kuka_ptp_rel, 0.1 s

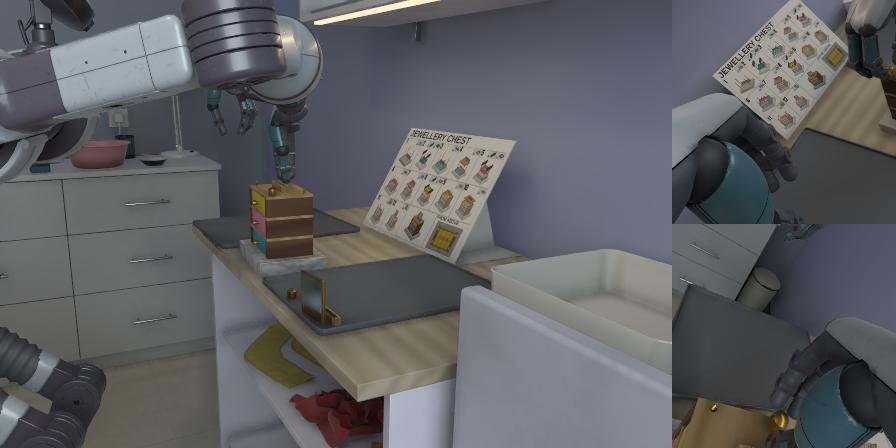R joints 140 28 -98 111 102 -46 -5, 621 147 188, 6 3 -100, 8 100 3, 21, tips 21 37 153, 33 79 154, 9 79 154. L joints 149 102 -86 137 91 -75 24, 501 411 270, 5 -1 -100, -97 23 -6, 28, tips 22 -34 153, 34 -83 155, 9 -82 154. Torso joints 290. Base. Camera 529 -1208 388, 15 96 -23, 99 -15 0

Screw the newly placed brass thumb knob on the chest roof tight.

R: PTP_REL {A1 -2.15, A2 -0.88, A3 2.08, A4 -2.50, A5 4.21, A6 -3.70, A7 -9.54}
L: PTP_REL {A1 -0.16, A2 0.07, A3 -0.19, A4 0.11, A5 -0.20, A6 0.19, A7 0.03}
L: GRIP(28.4)
SET_torso({t1 2.0})
